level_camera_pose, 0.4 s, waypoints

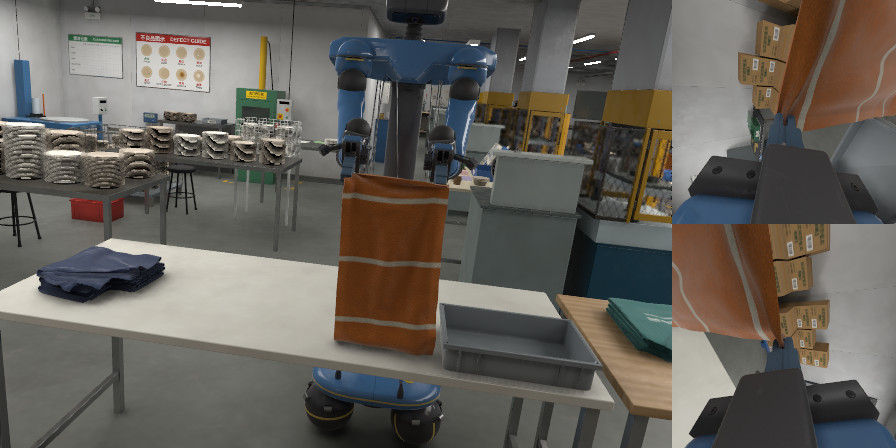R 45 222 1361, -13 46 -88, -6 -89 -45, 4. L 284 221 1326, -13 46 -88, 6 89 45, 4. Base. Camera 687, 2 25 97, 100 -8 0
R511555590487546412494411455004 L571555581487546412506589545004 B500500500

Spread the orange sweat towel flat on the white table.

R512562601488551415493414449000 L572562592488551415507586550003
